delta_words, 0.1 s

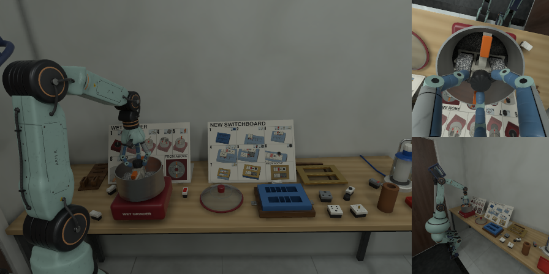R -303 499 913, -1 100 -1, -92 0 38, 47, tips 0 -32 146, 27 16 146, -27 16 147. Base. Camera 724, -2 41 91, 100 5 0

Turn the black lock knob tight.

R right 0 ccw 26 open 1t500500499i501501500m500500500 B500500500
